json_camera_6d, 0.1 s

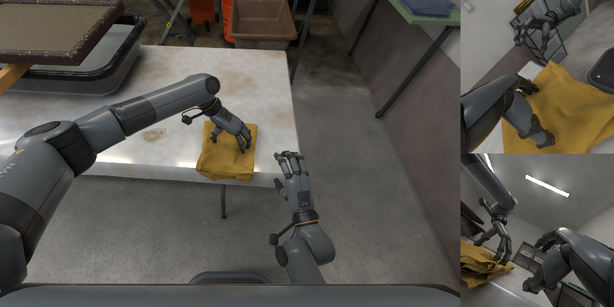R 143 47 613, -22 -47 86, 1 -88 -47, 72, tips 17 3 124, 28 91 125, 6 91 125, -17 91 121. L -2 -33 725, 1 59 81, -95 -25 18, 95, tips 18 8 122, 28 -100 125, 6 -107 125, -18 -107 121. Base. Head 0 55. Camera 1325, 0 -57 -82
{"right": {"position": [0.143, 0.047, 0.613], "rotation": [-0.975, 0.095, -0.201, 0.012, -0.880, -0.475], "gripper": 0.072, "thumb": [0.017, 0.003, 0.124], "index": [0.028, 0.091, 0.125], "middle": [0.006, 0.091, 0.125], "ring": [-0.017, 0.091, 0.121]}, "left": {"position": [-0.002, -0.033, 0.725], "rotation": [-0.308, 0.773, -0.556, -0.951, -0.247, 0.184], "gripper": 0.095, "thumb": [0.018, 0.008, 0.122], "index": [0.028, -0.100, 0.125], "middle": [0.006, -0.107, 0.125], "ring": [-0.018, -0.107, 0.121]}, "base": [0.000, 0.000, 0.000], "head": [0.001, 0.960]}

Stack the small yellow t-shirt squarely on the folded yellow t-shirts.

{"right": {"position": [0.125, 0.068, 0.624], "rotation": [-0.973, 0.124, -0.193, 0.009, -0.821, -0.571], "gripper": 0.072, "thumb": [0.017, 0.003, 0.124], "index": [0.027, 0.091, 0.125], "middle": [0.006, 0.091, 0.125], "ring": [-0.016, 0.091, 0.121]}, "left": {"position": [-0.002, -0.033, 0.726], "rotation": [-0.308, 0.772, -0.556, -0.951, -0.248, 0.184], "gripper": 0.094, "thumb": [0.017, 0.007, 0.122], "index": [0.028, -0.099, 0.125], "middle": [0.006, -0.107, 0.125], "ring": [-0.018, -0.106, 0.121]}, "base": [0.000, 0.000, 0.000], "head": [0.003, 0.960]}
